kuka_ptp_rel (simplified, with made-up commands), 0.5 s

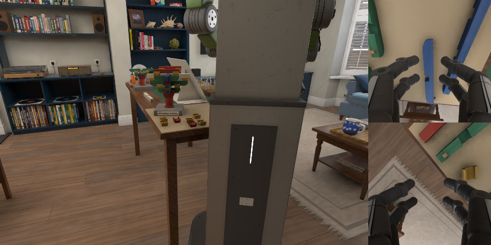R joints 13 -16 51 62 140 119 47, 458 -284 890, 0 1 -100, 18 98 1, 48, tips 18 -32 146, 18 32 147, -18 32 147, -18 -31 147. L joints -30 3 40 50 142 115 27, 477 -35 892, 0 0 -100, 82 57 0, 36, tips 18 26 147, 18 -26 147, -18 -26 147, -18 26 147. Torso joints 838. Base. Camera -827 106 1158, 93 16 -33, 16 -99 -1

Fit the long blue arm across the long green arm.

R: PTP_REL {A1 1.17, A2 0.39, A3 0.61, A4 -2.10, A5 1.09, A6 -1.63, A7 0.72}
R: GRIP(47.9)
L: PTP_REL {A1 0.00, A2 -0.47, A3 -1.17, A4 0.60, A5 1.13, A6 -1.91, A7 3.03}
L: GRIP(36.0)
